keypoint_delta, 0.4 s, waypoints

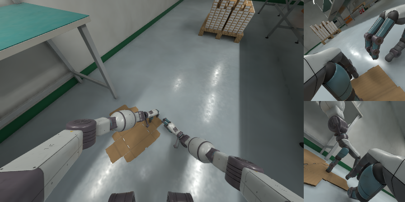R 123 952 393, -48 62 62, -39 -78 48, 32, tips 21 31 154, 30 84 155, 6 84 155. L 33 962 471, 17 97 15, -75 23 -62, 73, tips 22 14 152, 30 -76 155, 6 -84 156. Base. Head 0 55. Camera 997, 0 82 57, 100 0 0

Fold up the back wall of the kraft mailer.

R491509510501503497498495501t501500500i500500500m500501500 L486511487539497533514479512t499497500i500500500m500501500 B500500500 E500499
